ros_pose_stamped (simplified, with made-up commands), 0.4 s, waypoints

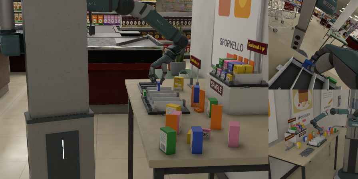R 33 -515 977, -22 10 -97, 30 95 3, 8, tips 15 35 124, 21 58 126, 4 58 125. Base. Camera -1470 210 1348, 90 -36 -24, -37 -93 1
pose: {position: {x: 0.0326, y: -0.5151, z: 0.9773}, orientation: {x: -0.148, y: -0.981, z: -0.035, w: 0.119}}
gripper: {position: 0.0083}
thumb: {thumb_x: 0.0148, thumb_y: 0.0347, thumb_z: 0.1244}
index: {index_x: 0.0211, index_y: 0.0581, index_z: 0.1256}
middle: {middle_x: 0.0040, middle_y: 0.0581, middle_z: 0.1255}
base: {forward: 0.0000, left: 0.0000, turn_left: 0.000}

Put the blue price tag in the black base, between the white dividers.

pose: {position: {x: 0.0661, y: -0.4755, z: 0.9268}, orientation: {x: -0.127, y: -0.982, z: -0.038, w: 0.135}}
gripper: {position: 0.0000}
thumb: {thumb_x: 0.0157, thumb_y: 0.0410, thumb_z: 0.1225}
index: {index_x: 0.0209, index_y: 0.0549, index_z: 0.1246}
middle: {middle_x: 0.0041, middle_y: 0.0561, middle_z: 0.1245}
